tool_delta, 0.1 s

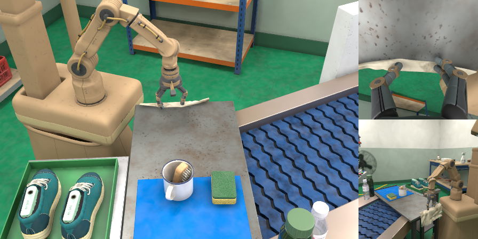R -55 850 1076, -1 100 0, -99 -1 -16, 60, tips 0 -38 122, 10 36 123, -10 37 123. Camera 1586, -2 65 76, 100 3 0

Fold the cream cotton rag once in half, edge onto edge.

R499500506501500500499t500500500i500500500m500498502
